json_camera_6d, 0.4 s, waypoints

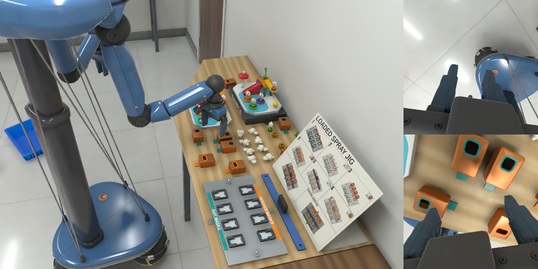R 52 -28 1571, -1 76 65, 71 46 -53, 94. L -545 -345 2002, -1 76 64, 77 42 -48, 37. Base. Camera 1894, 1 -76 -64
{"right": {"position": [0.052, -0.028, 1.571], "rotation": [0.706, -0.452, 0.545, 0.708, 0.461, -0.535], "gripper": 0.094}, "left": {"position": [-0.545, -0.345, 2.002], "rotation": [0.635, -0.492, 0.595, 0.772, 0.416, -0.480], "gripper": 0.037}, "base": [0.000, 0.000, 0.000]}

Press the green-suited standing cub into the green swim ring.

{"right": {"position": [0.052, -0.028, 1.572], "rotation": [0.706, -0.451, 0.546, 0.708, 0.461, -0.535], "gripper": 0.094}, "left": {"position": [-0.544, -0.346, 2.003], "rotation": [0.635, -0.491, 0.596, 0.772, 0.417, -0.479], "gripper": 0.037}, "base": [-0.034, -0.073, 0.229]}
